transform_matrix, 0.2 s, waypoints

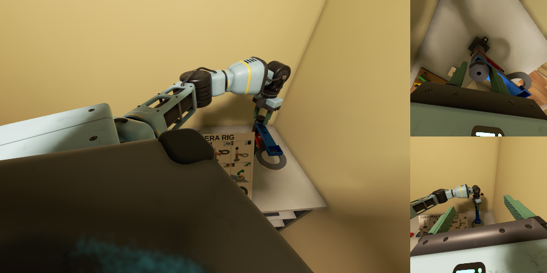R 379 -63 1371, 52 85 -7, 84 -50 20, 110. L 616 373 1016, 0 0 -100, -5 -100 0, 51. Base. Head 57 43. Camera 111 70 1400, 39 61 -69, 84 -54 0
right matrix: -0.136 0.841 0.524 0.379 0.163 -0.502 0.849 -0.063 0.977 0.200 -0.069 1.371; gripper: 0.110
left matrix: 0.999 -0.046 -0.002 0.616 -0.046 -0.999 0.001 0.373 -0.002 -0.001 -1.000 1.016; gripper: 0.051
base: 0.000 0.000 0.000
head: 1.002 0.756

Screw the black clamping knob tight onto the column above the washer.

left matrix: 0.918 0.397 -0.002 0.616 0.397 -0.918 0.000 0.373 -0.002 -0.001 -1.000 1.017
head: 1.000 0.755
